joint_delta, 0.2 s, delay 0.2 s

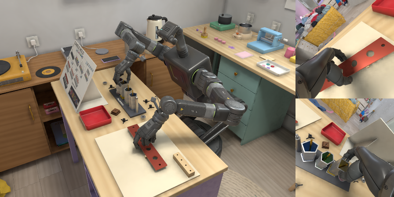R joints 147 26 -95 110 -94 85 -96, 523 -43 118, 0 0 -100, 100 1 0, 35, tips 16 23 124, 24 72 125, 6 72 125, -10 43 56, -22 42 51. L joints 125 72 -90 99 80 -68 28, 607 380 36, 0 0 -100, -100 2 0, 61, tips 15 -9 124, 24 -85 125, 6 -85 125, -10 -40 66, -21 -39 60. Torso joints 70. Base. Camera 1010 1127 878, -40 -72 -57, -88 48 0

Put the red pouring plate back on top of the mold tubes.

R492500495508490495509485t501520495i499489498m500490497r500499500l500500500 L492502498502498509497477t500493501i500508500m500507500r500500499l500500500 B500500500
